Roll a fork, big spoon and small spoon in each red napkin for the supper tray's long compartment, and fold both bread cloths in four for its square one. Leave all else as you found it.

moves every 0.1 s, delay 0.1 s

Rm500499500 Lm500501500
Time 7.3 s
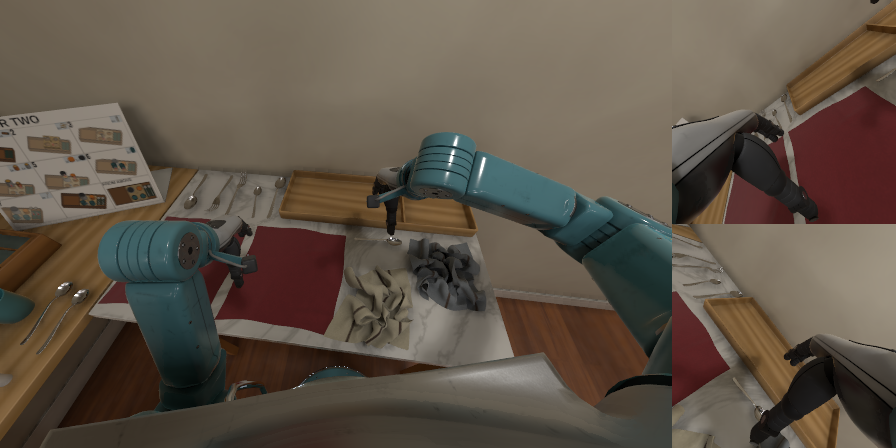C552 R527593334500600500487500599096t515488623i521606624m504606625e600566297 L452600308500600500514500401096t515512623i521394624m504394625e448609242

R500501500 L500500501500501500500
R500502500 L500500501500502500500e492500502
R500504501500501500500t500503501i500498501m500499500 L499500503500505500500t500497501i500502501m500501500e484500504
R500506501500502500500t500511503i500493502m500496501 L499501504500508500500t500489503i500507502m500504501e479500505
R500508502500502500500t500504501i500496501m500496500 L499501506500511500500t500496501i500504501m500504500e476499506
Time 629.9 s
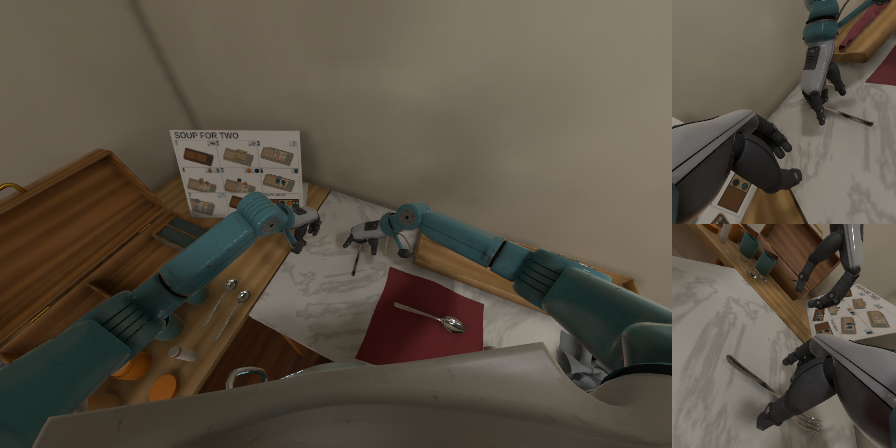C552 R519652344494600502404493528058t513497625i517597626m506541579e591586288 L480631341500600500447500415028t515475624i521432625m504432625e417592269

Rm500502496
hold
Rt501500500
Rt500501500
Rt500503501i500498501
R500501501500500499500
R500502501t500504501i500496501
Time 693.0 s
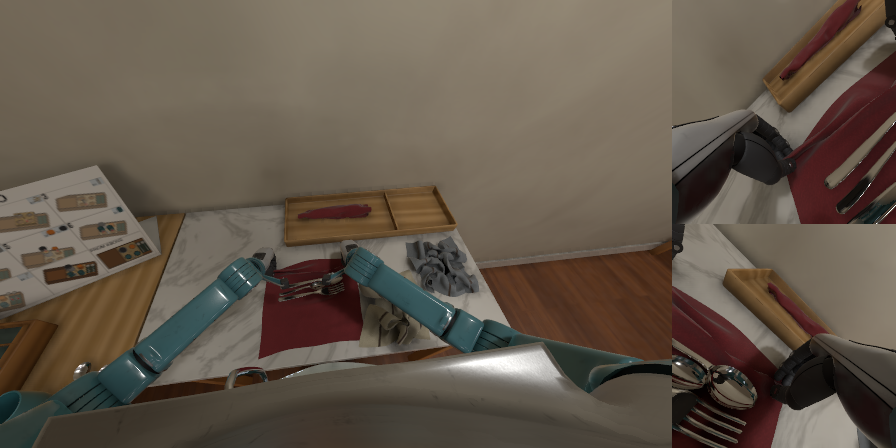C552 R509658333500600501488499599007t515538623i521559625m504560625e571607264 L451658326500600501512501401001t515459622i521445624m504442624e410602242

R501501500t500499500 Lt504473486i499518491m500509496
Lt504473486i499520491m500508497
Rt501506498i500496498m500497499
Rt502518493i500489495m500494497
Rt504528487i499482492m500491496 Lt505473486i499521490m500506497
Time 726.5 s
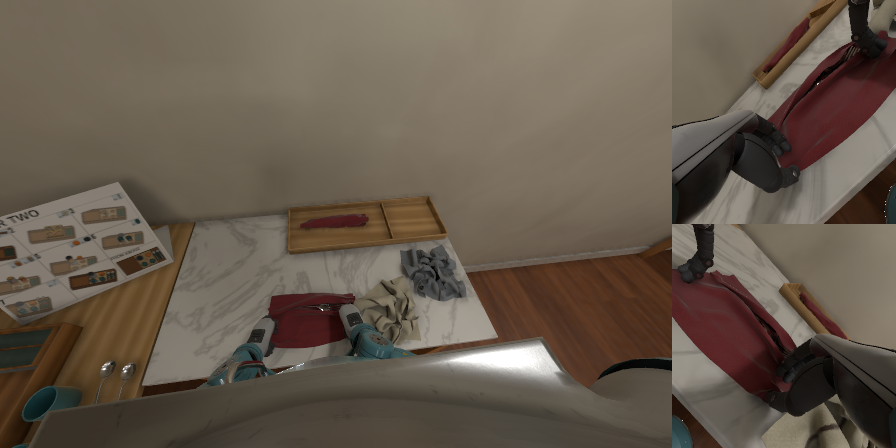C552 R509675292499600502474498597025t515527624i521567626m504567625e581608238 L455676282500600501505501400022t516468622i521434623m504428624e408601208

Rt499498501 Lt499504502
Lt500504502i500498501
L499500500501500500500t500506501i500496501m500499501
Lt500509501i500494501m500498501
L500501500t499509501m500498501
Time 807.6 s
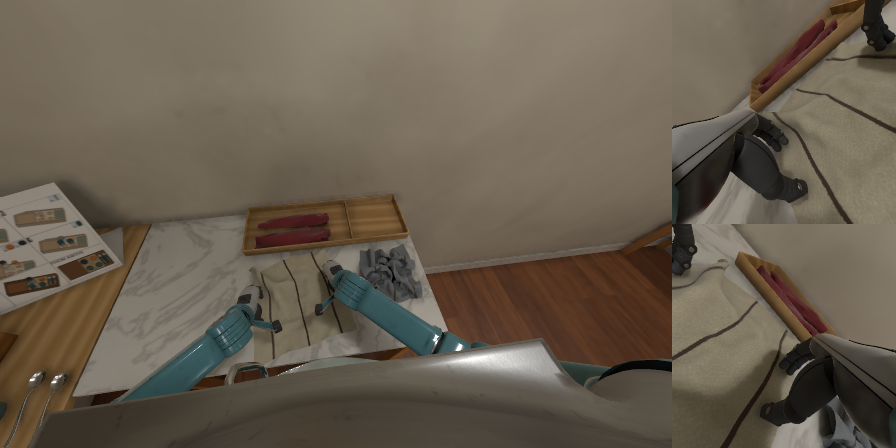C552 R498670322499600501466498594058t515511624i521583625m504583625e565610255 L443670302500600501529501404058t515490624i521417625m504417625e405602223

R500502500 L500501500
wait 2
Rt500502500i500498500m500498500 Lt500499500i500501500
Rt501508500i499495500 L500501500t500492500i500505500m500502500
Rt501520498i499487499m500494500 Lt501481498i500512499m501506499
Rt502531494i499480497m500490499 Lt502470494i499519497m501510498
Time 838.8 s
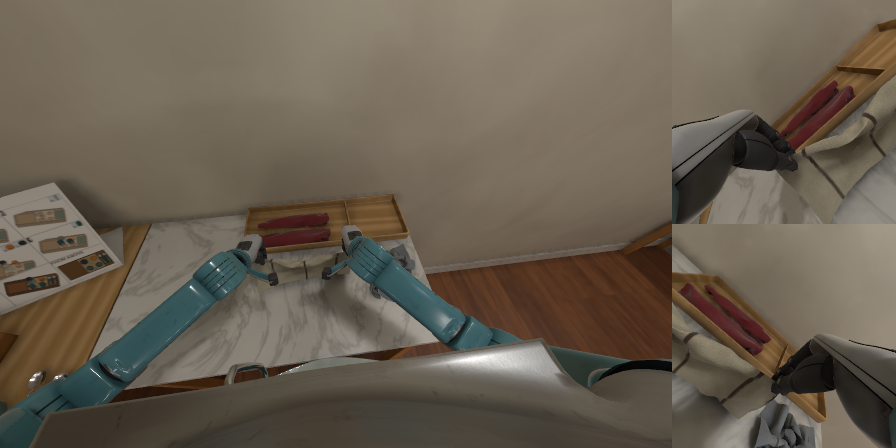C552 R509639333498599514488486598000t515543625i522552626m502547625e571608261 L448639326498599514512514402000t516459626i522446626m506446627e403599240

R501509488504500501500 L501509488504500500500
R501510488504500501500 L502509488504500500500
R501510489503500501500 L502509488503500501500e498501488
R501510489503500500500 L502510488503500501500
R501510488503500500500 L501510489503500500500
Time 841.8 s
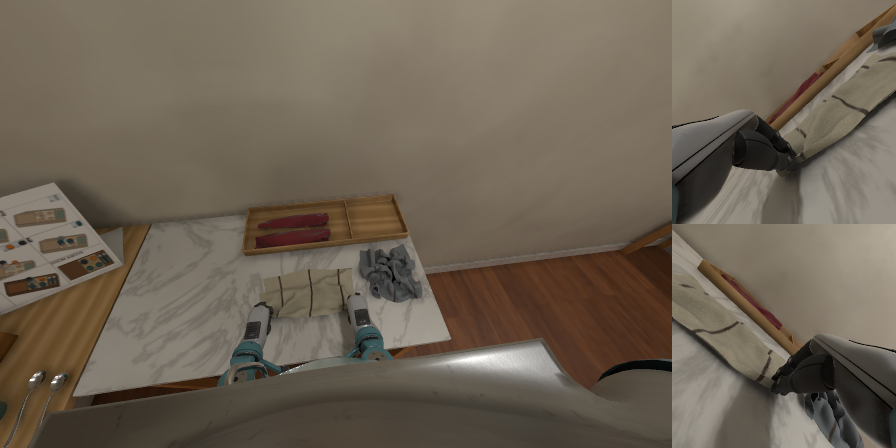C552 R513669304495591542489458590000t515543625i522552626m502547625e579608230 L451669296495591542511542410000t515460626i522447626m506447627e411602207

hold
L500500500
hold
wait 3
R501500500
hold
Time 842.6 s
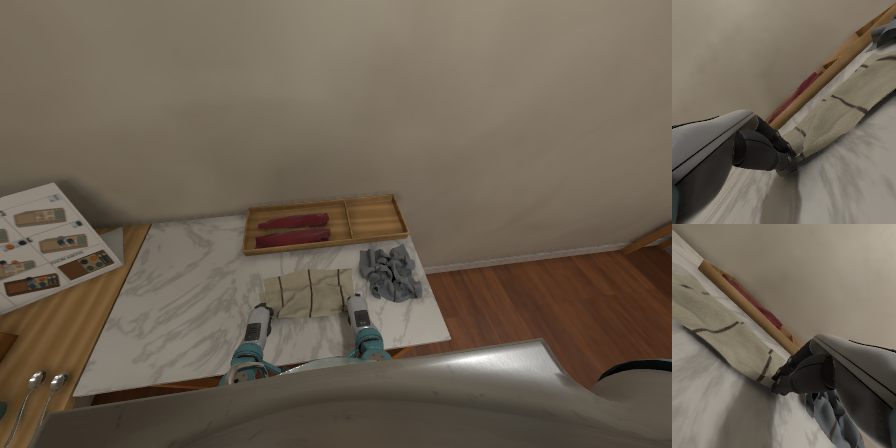C552 R513669303495591542489458590000t515543625i522552626m502547625e579608230 L451669296495591542511542410000t515460626i522447626m506447627e411603207

hold
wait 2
R500498501 L500499500
R500496501498500500500 L500497501498500500500
R500494502497500500500 L499494502497500500500
R500491502496500499500 L499490503495500499500
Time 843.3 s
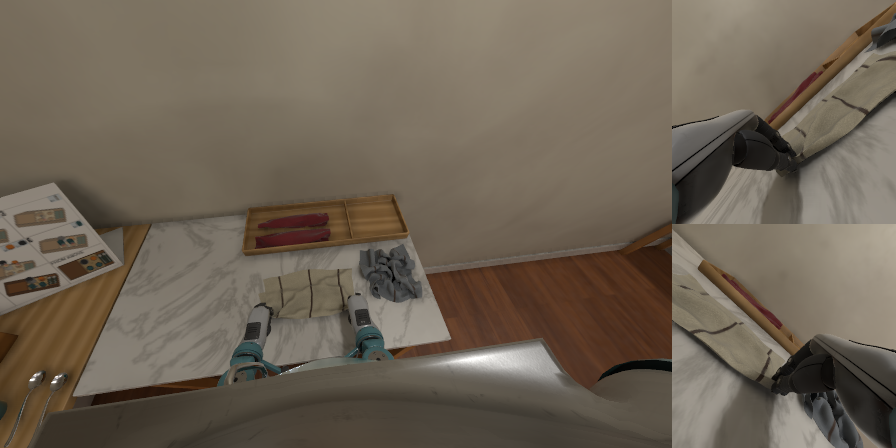C552 R513668304495591540489459591000t515543625i522552626m502547625e579608230 L451668296495591540511541409000t515460626i522447626m506447627e411602207

R501488503494500499500 L499488503494500499500
R500486503493500499500 L499486503493500499500
R500484503493500500500 L499485503493500499500
R500483503492500500500 L500483503492500499500
R500483504492500499500 L500482503492500499500
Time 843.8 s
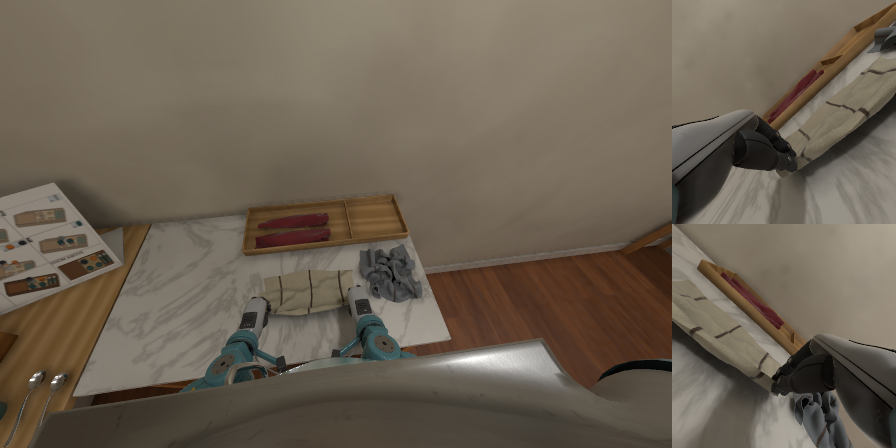C552 R513661305496595530488470595000t515543625i522552626m502547625e581608231 L451661297497595530512530405000t515460626i522447626m506447627e407601209

R499482504492500498500 L500482503492500499500
R499482504491500499500 L499482504492500499500
R499481503491500499500 L499482504491500499500
R500481503492500499500 L500481504491500500500
R499482504492500499500 L500481503491500500500
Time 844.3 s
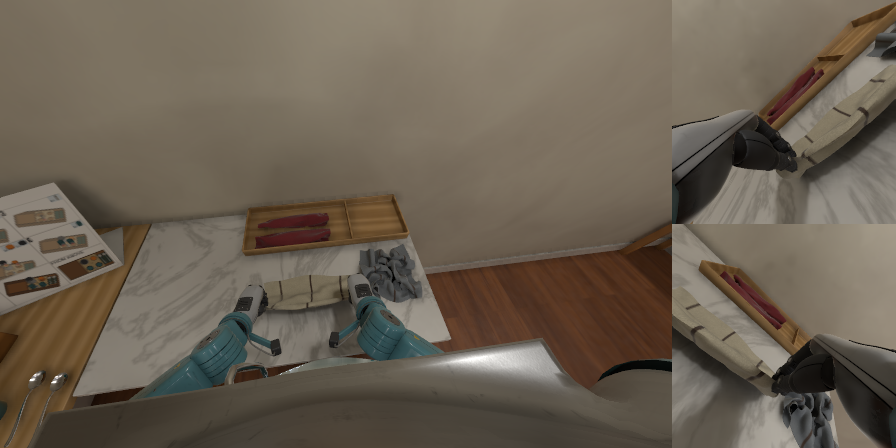C552 R513651306498599514487485598000t515544625i522552626m502547625e580609235 L451652298499599515512515402000t515459626i522447626m506447627e402600215

R500483503491501499500e494502515 L500482503492500499500e495499517
R500482503492500499500 L499483503492500499500
R499483503492500499500 L500484503492500499500
R499484502492500499500 L500484503492500499500
R500484502493500499500 L500483502493500499500
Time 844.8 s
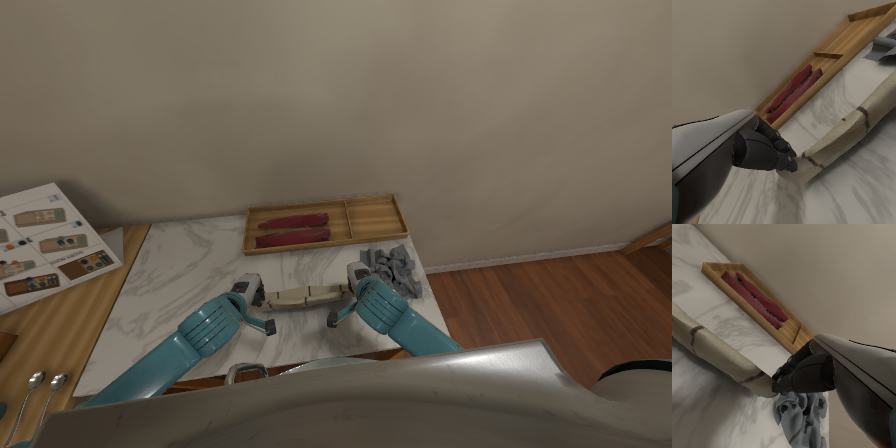C552 R513642307500600500488500599000t515544625i522553626m502547625e576610242 L451642299500600500512500401000t515459626i522447626m506447627e401600223

R500484502493500499500 L500484502493500499500
R500486503493500499500 L500486502493500499500
R500488503494500499500 L499488502494500500500
R500491501496500499500e495500513 L500491502496500500500
R500494501497500499500e500499512 L500494501497500500500
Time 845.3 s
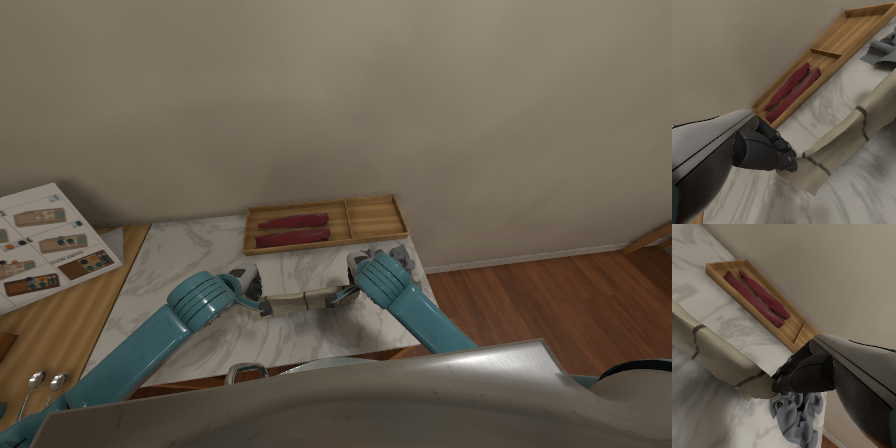C552 R513634308501599488488512598000t515545625i522553626m502547625e571610250 L451634300501599488512488402000t515459626i522447626m506447627e402600231

R500498500e502499507
hold
hold
hold
hold
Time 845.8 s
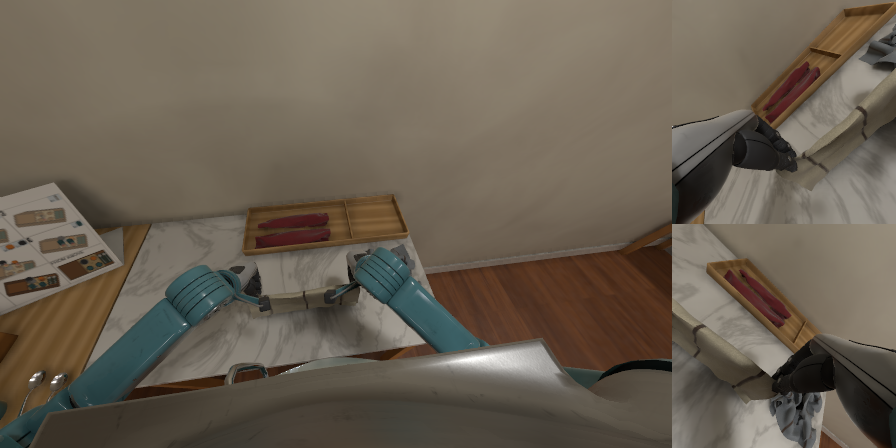C552 R513634308502599486488514598000t515545625i522553626m502547625e571610252 L451634300501599486512486402000t515459626i522447626m506447627e402600232

hold
hold
hold
hold
hold
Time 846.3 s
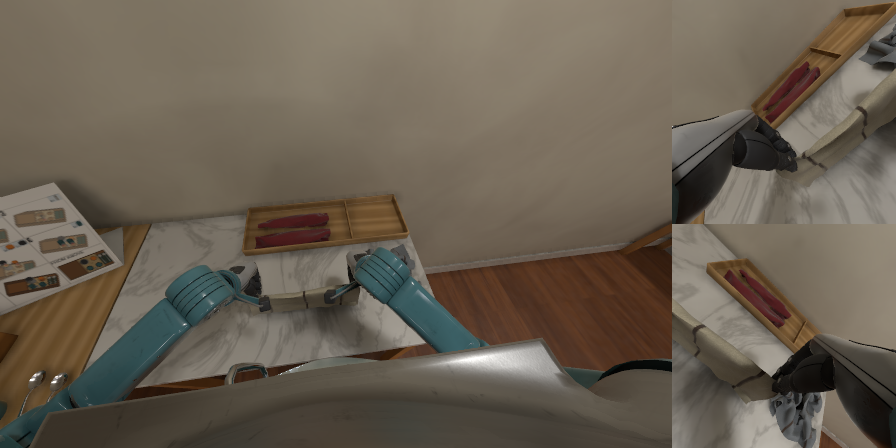C552 R513634308502599486487514598000t515545625i522553626m502547625e571610252 L451634300501599486512486402000t515459626i522447626m506447627e402600232

hold
hold
hold
hold
R496498528508500501500 L498498528508500500500
R493496556515500502500 L495496556516500501500
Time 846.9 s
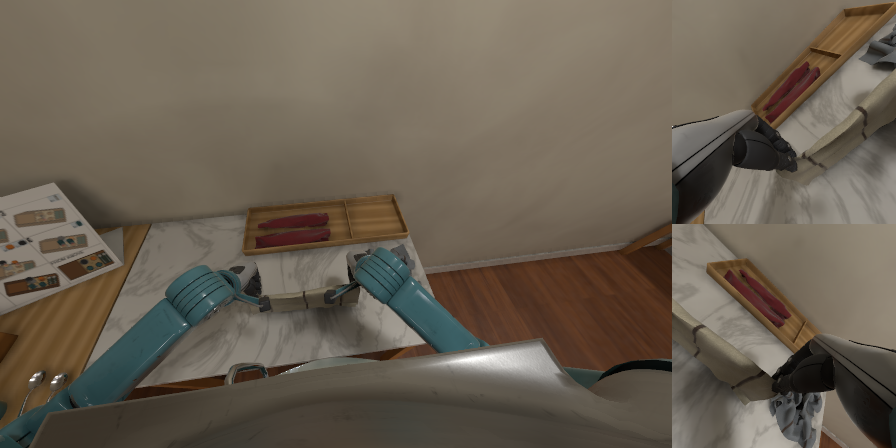C552 R512634312501600491487510599000t515545625i522553626m502547625e571610254 L450634304501600491512491401000t515459626i522447626m506447627e402600234

R492498571519500502500 L492498571519500502500e506499525
R493504564521501503500 L493505564520500503500e507500518
R498523516518501503500 L498523516518500503500
R505542464515500502500 L504542464515500502500
R507549441514500502500e526503437 L506549440514500501500
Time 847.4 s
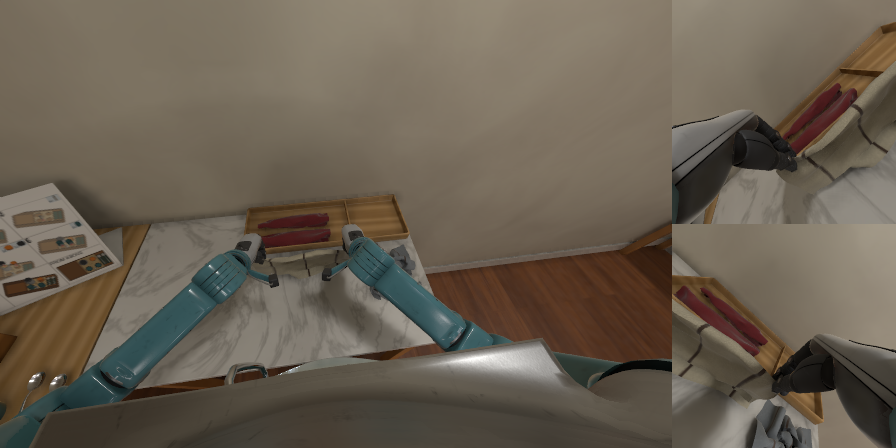C552 R510640331498598518489481598000t515544625i522553626m502547625e571609257 L448640323497598519512519403000t515459626i522448626m506448627e405601237

R506547444513500502500e520498444 L507547443513500501500
R505540457510500501500e511496457 L505541457510500501500
R504531468508499501500 L504531469508500501500
R502520480506499501500 L502520480506500501500
R501511488 L502511489
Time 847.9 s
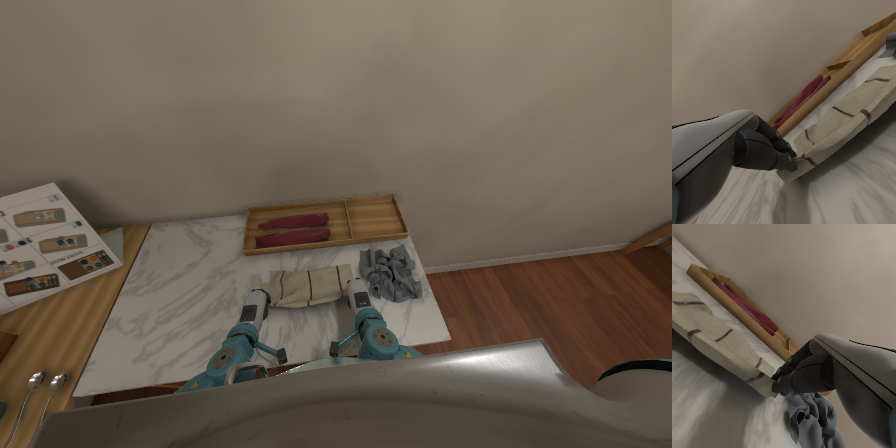C552 R512660308495593537488463592000t515544625i522553626m502547625e579608232 L451660301496593537512537408000t515459626i522448626m506448626e409602208

R500505496501500500500 L500505497
L500502500500500500500
hold
R500499500
hold
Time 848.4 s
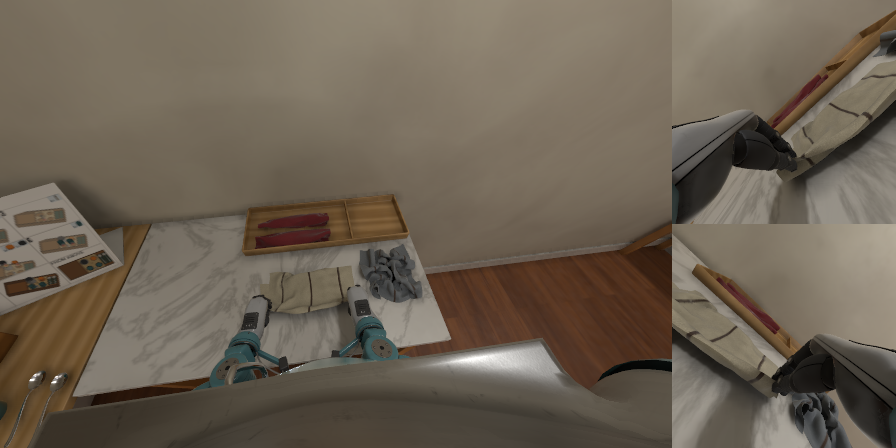C552 R512662307495592539488461591000t515544625i522553626m502547625e579608230 L451662299495592539512539409000t515459626i522448626m506448626e411602206

hold
R500502499501500500500 L499502499501500500500
R501505497 L500504496
R501508494502500500500 L500507494502500500500
R501509493502501500500 L501509493
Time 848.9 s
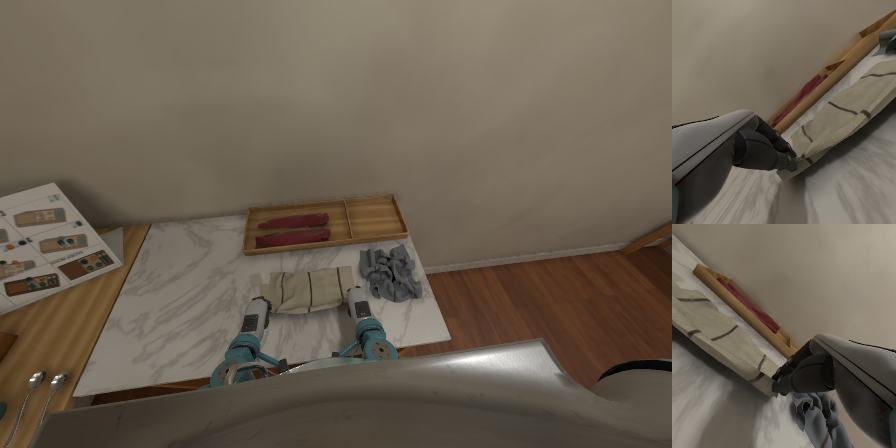C552 R513663306495592540488460591000t515544625i522553626m502547625e579608230 L451663298495592540512540409000t515459626i522448626m506448626e411602205

R501509492502500500500 L501509492502500501500
R501509491 L501508491
R501508490501500501500 L501508490501500500500
R501506490 L501507490
R501505491 L501505491
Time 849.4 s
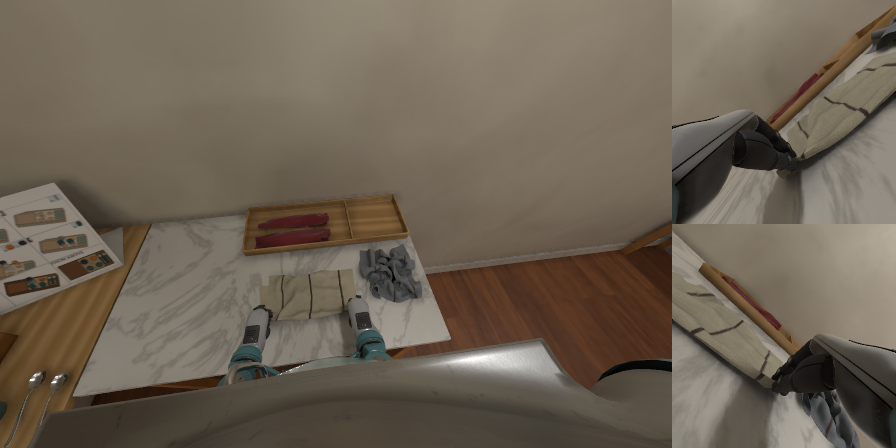C552 R513667301494591542489458590000t515544625i522553626m502547625e579608227 L451668294495591542511543410000t515459626i522448626m506448626e413602202

R501504493 L501504494
L500502497
hold
hold
hold
R500500499t504534483i496474487m503492495 L500500499t505462482i497521490m499513493
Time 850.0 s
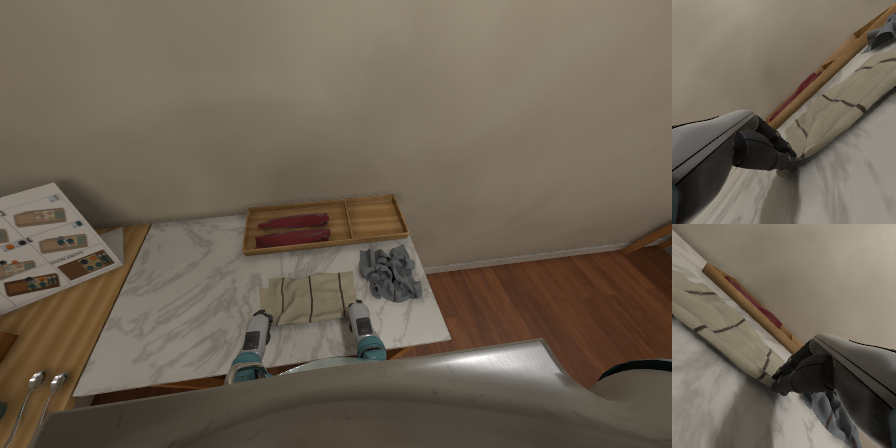C552 R513669299494591542489458590000t515544625i522553626m502547625e579607226 L452669291495591542511542410000t515459626i522448626m506448626e414602200

Rt502522491i497482493m502496497 Lt502475490i498513494m499508495
R500499498t500501498i499500499m500505499 L500499498t501497497i499499498m500497498
R500499497t497499499i497497499m498502500 L500498497t500499499i500502500m501499500
R501499496t497494498i495503498m499508500 L501499496t500505498i501497499m501494500
R501499496t498497499i497499498m500505501 L501499496i500498500m501496501
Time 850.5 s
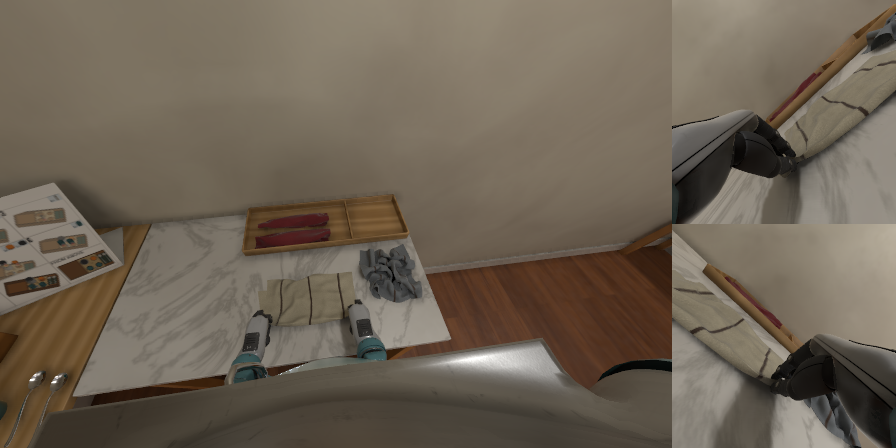C552 R514668298494591542489458590000t516541625i522555627m504551625e579607225 L452668290495591542511543410000t515459625i521446626m504448625e414601200

R500499497499500499500t499492498i498506497m499511500 L500499497t500510498i500491499m501491500e496499500
R500499497t500496499i499504499m500504500 L500499497t500503500i500496500m500498500
R500498497t500493500i501508500m500507500 L500499497499500500500t500506501i500494500m500494500
R501498496i501505501 L501498496
R501495496t500491501i501509501m500508500 L501494496t500508500i500492500m500491500
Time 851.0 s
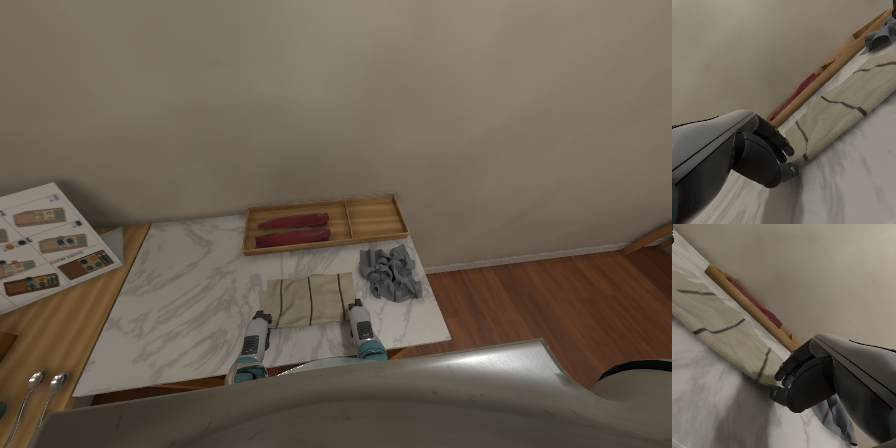C552 R514667296495591541489458590012t515533623i520560624m504561625e580607224 L452668288495591541511542410013t515467624i521439625m504440625e413601199

R501491497t500496501i500504501m500503500 L500490497t500502500i500498500m500498500
R500486497t501494500i500506500m500505500 L500487497t500506500i500494500m500495500
R500483497499500500500t501497500i500502500m500502500 L500484497t500502500i500498500m500498500
R500481499496500500500t500496500i500504500m500504500 L500481499496500500500t500505500i500495500m500495500
R500479503492501499500 L499478503492500499500t500502500i500498500m500498500
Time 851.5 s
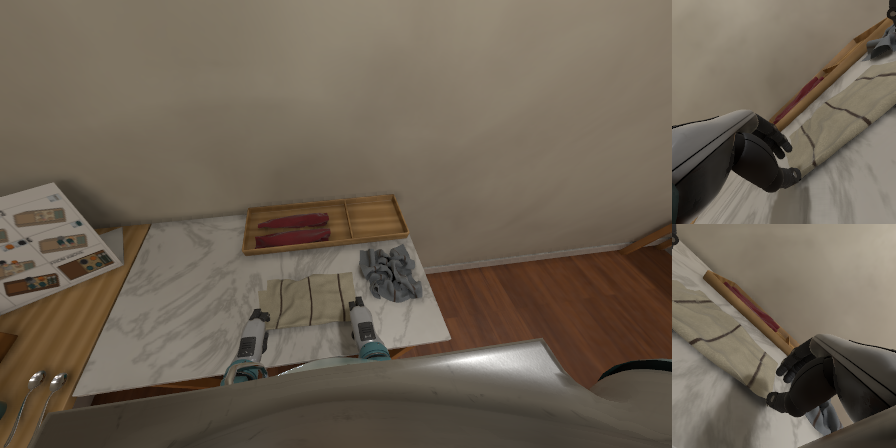C552 R514661294495592540489460591027t515526624i521568625m504568625e582605221 L452661287495591541511541409026t515474624i521432625m504432625e411599197

R500477506488501498500t500497500i500503500m500503500e501501507 L499477506488500499500t500504500i500496500m500496500
R499477507486500498500t500497500i500502500m500503500 L499478507486500498500i500498500m500498500
R499482505487499499500i500502500 L500482505487500498500t501503500i500498500m500497500
R499487503490499499500 L500487503490500499500m500499500
R500492502 L501492501
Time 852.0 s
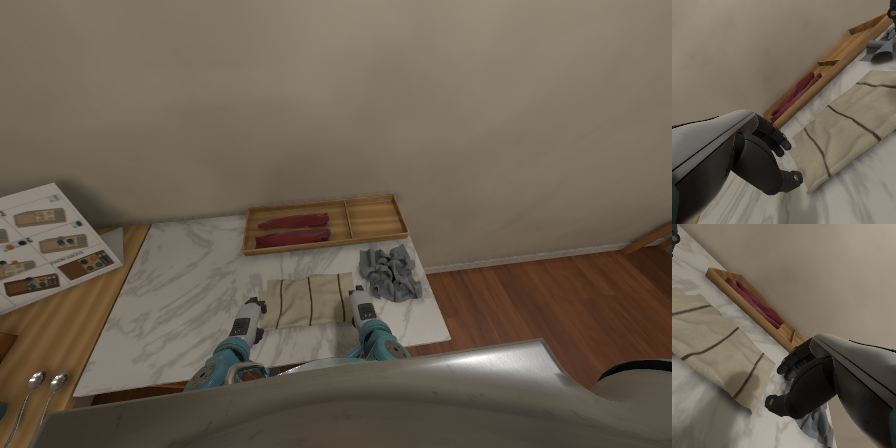C552 R514651296497598520488480597035t515522624i521572625m504572625e582606224 L452651288498598520512521403035t515478624i521429625m504428625e405598201

R500497501 L500497501498500500500
R500500500 L500500500
hold
hold
hold
L500501502500503500500
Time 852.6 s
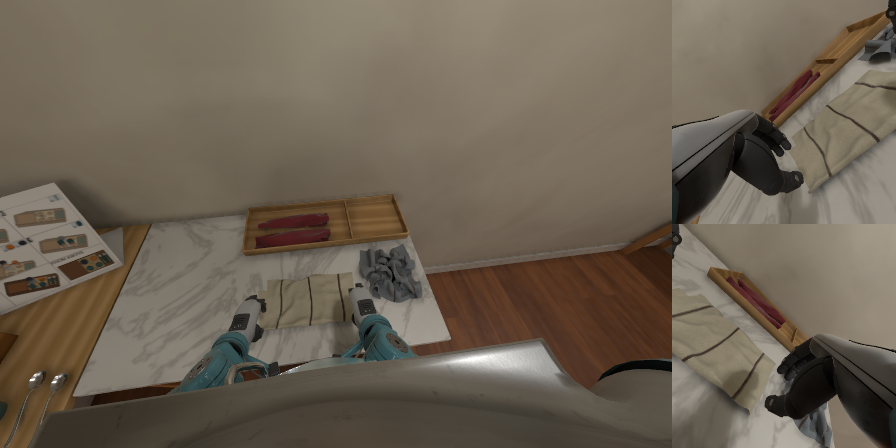C552 R514649296498598518487482598036t515522624i521572625m504572625e581607226 L452650288498598517512517402036t515478624i521428625m504428625e405598204

L500501505499506500500i500499500m500499500
L500502509499510501500
L500503512498514502500t500501500
L500503514497517502500
L500503515497518501500
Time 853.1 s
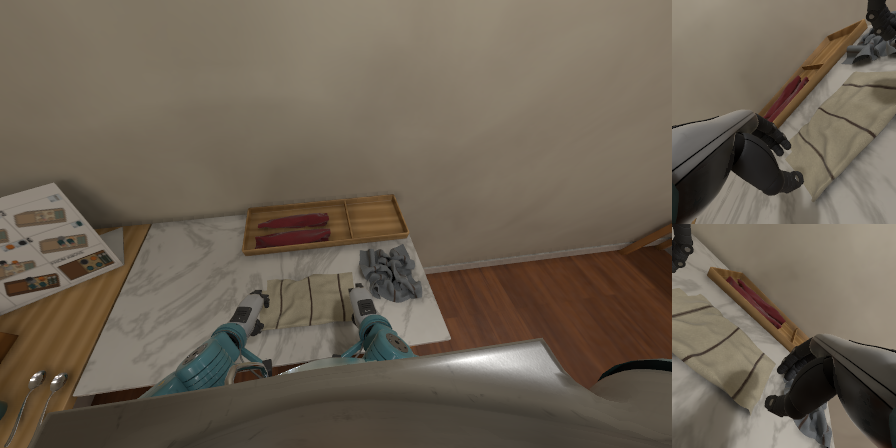C552 R514650296498598518488482598036t515522624i521572625m504572625e581607226 L452651293499599515492514401037t515479624i521427625m504427625e398596212

L500503515498518501500
L500503515498518501500t500501500i500499500
L500504515497518502500
L500503515497518502500m500499500
L501503515497518501500
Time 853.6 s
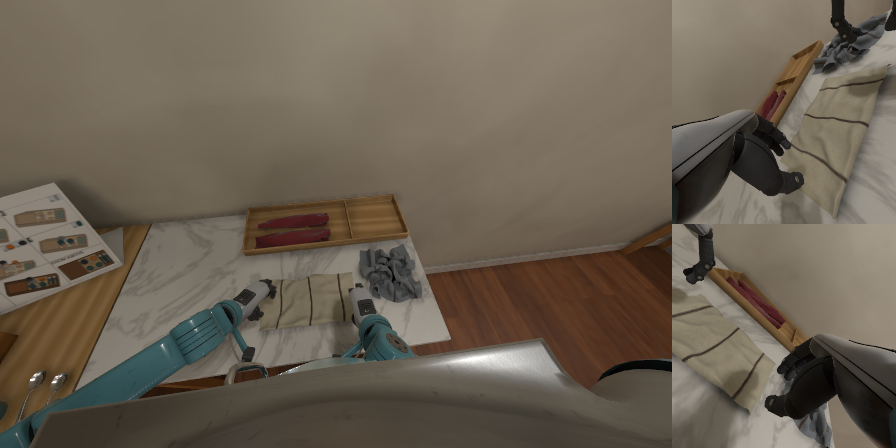C552 R514650296498598518488482598036t515522624i521572625m504572625e581607226 L452653300499599511462510408038t515480624i521427625m504427625e391592223

L500503515497518501500t500501500
L500503515497518501500
L501504515497518501500
L502505514498518501500
L502506514498519501500i500499500e497484533
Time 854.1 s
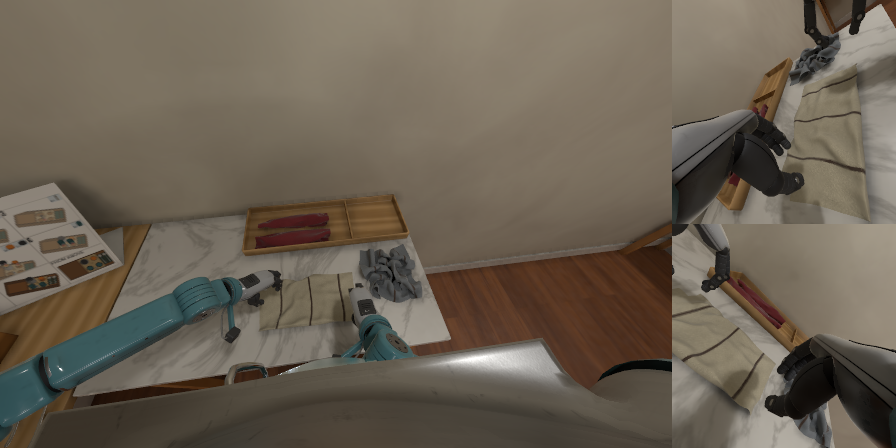C552 R514650296498598518488482598036t515522624i521572625m504572625e581607226 L452655308499600506434504425039t515480624i521426625m504426625e386585240

L502506513498519500500e500484534
L502507513499518500500e503486532
L503508512499518499500e507488530
L503508513498518500500t500501500m500499500
L503507513498518500500
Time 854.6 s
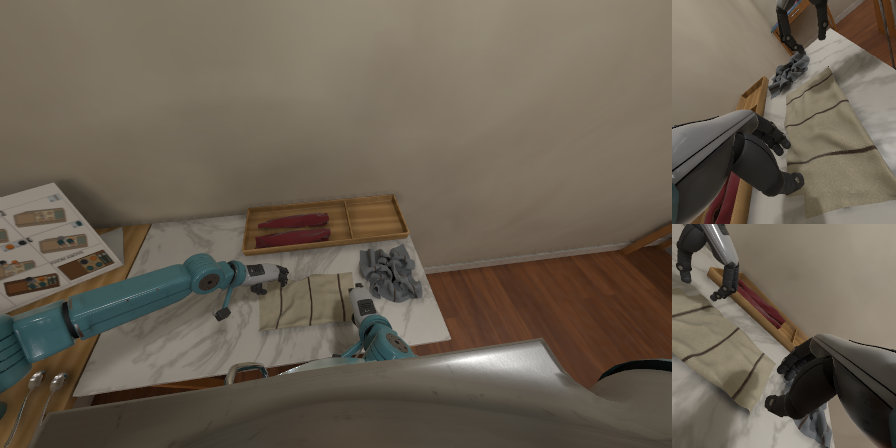C552 R514649296498598518488482598036t515522624i521572625m504572625e581607226 L454659315501600504413502451040t515481624i521425625m504426625e387578256

L503507512499518500500
L503507512499518500500
L503507512499518500500
L503507510499514499500
L502508508500509500500
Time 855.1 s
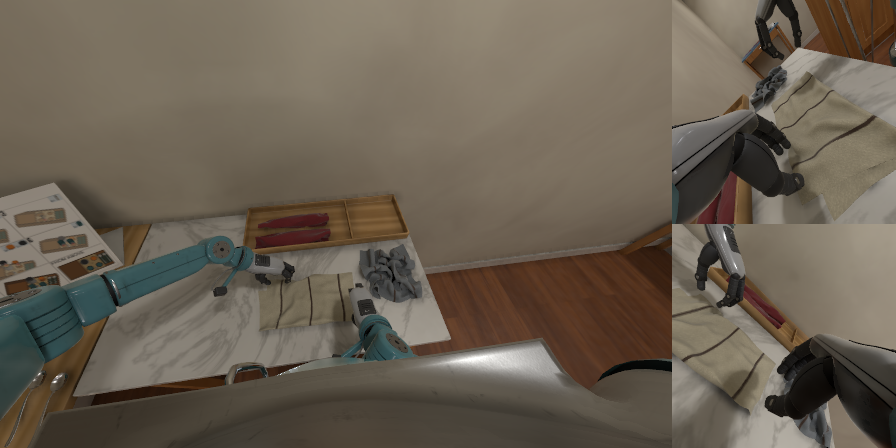C552 R514650296498598518488482598036t515522624i521572625m504572625e581607226 L455663322501600501402501482041t515481624i521425625m504425625e396579267

L501509505500505500500
L500508503
L500506501
L500504501
hold
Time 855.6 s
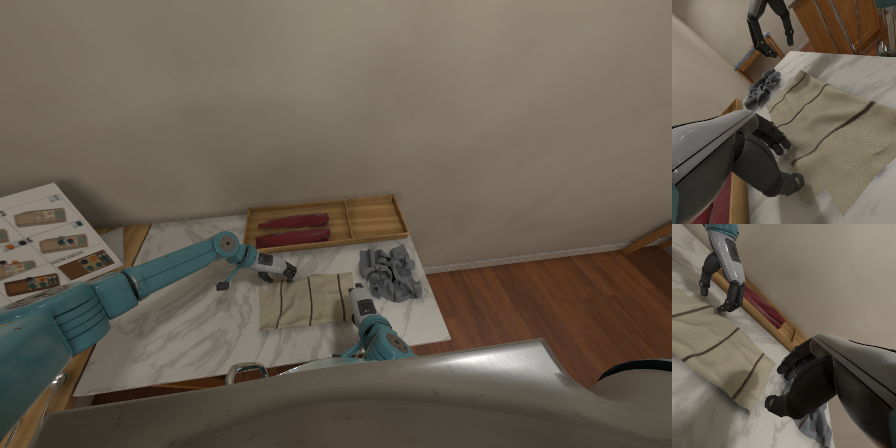C552 R514650296498598518488482598036t515522624i521572625m504572625e581607226 L455666324502600500401502488041t515481624i521425625m504425625e402582270

hold
hold
L500502499
L500503498
L501504497
L500505497
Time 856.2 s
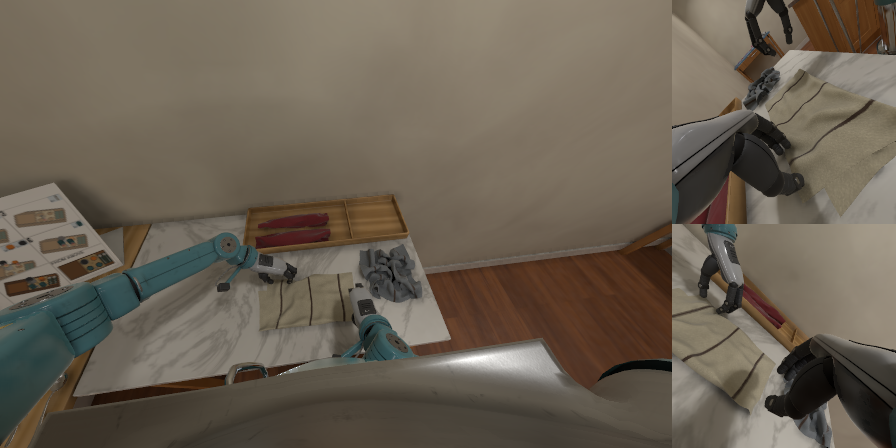C552 R514650296498598518488482598036t515522624i521572625m504572625e581607226 L455668323502600500401502488041t515481624i521425625m504425625e402583270

L500505498
L500504499
L500504500500500501500
L500504500
L500503500500500501500
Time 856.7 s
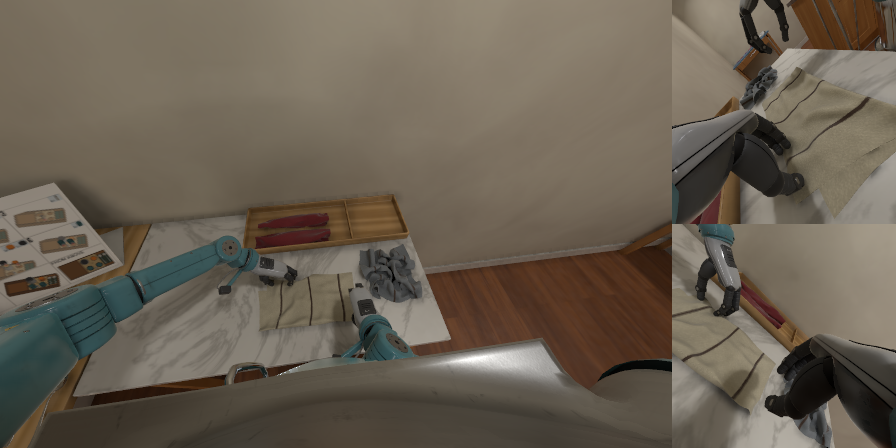C552 R514650296498598518488482598036t515522624i521572625m504572625e581607226 L455670322501600500401501488041t515481624i521425625m504425625e403584269

L500502500
L501502500t500494499i499504499m500502499
Lt501487498i499508499m500504499
L501501500t501483497i499511498m500506499
Lt501483496i500511498m500506499
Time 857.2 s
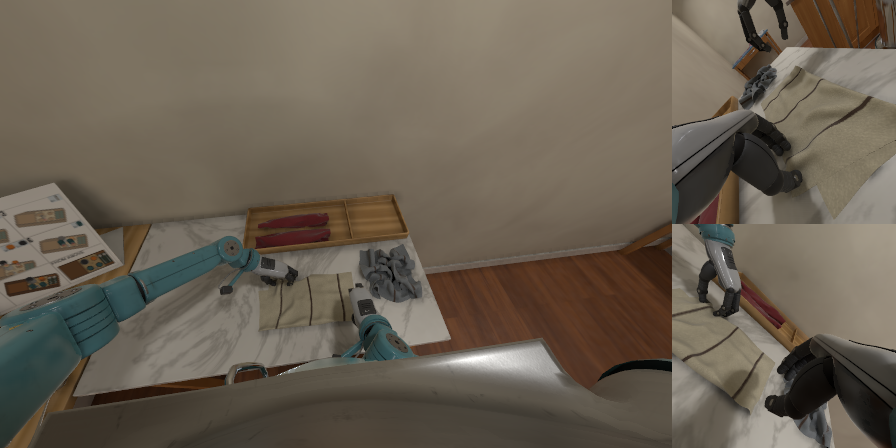C552 R514650296498598518488482598036t515522624i521572625m504572625e581607226 L456671323501600501401501488029t515474623i521431625m504428624e404584270

L501501500t501487497i500510498m500507499
L502500500t500496500i500504500m500504500
Lt500503502i500500501
Lt499505502i500498501
L501500500t499506502i500496501m500499501
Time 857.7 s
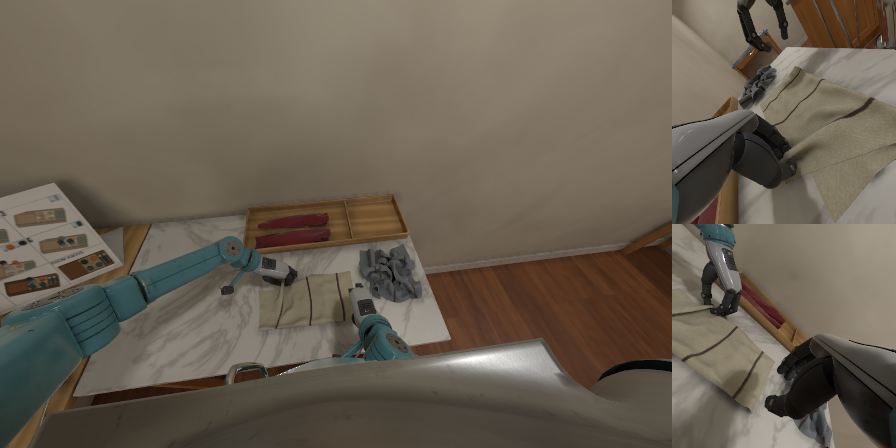C552 R514650296498598518488482598036t515522624i521572625m504572625e581607226 L456671323500600500401501488011t516463622i521440624m504435624e404585270

Lt499509502i500494501m500497501
Lt499511502i501492501m500496501
L501501500t500507501i501495501m500498501
L501501500t500504501i501497501m500499501
L502501500t500503501i500498501
